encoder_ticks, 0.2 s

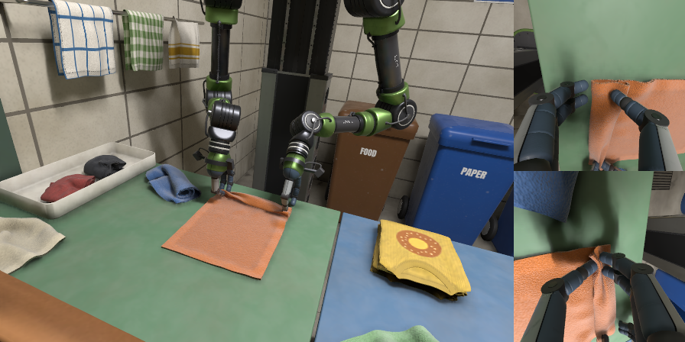R joints -31 -18 120 -11 -84 -150, 301 -84 829, -33 0 -94, -94 0 33, 3, tips 0 -11 145, 12 8 147, -12 10 147. L joints -46 -37 128 -37 -60 -124, 279 117 828, 12 0 -99, 99 0 12, 31, tips 0 25 146, 12 -24 147, -12 -24 146. Torso joints 656. Base. Camera 1011 264 1273, -86 -29 -43, -36 93 8
1695,1846,3408,1926,1094,347,3,0,-11,145,12,8,147,-12,10,147,1526,1624,3499,1622,1369,639,31,0,25,146,12,-24,147,-12,-24,146,656,0,0,2048

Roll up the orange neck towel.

1695,1846,3408,1926,1095,348,0,0,1,140,12,-1,143,-12,-1,143,1544,1630,3489,1643,1377,620,32,0,25,146,12,-24,147,-12,-24,146,656,0,0,2048
